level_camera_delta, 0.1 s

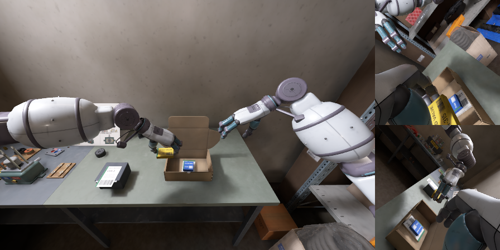R 213 346 455, -16 96 23, -98 -14 -12, 88, tips 21 4 153, 30 112 155, 6 112 155. L -100 435 443, 2 95 30, -100 2 1, 74, tips 20 -3 153, 30 -99 154, 6 -98 155. Base. Head 0 33. Camera 624, 0 54 84, 100 0 0

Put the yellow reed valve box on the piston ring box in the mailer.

R512493501500499500500t500500500i500500500m500500500 L556498499500500500485t501487500i500508500m500504499 B500500500
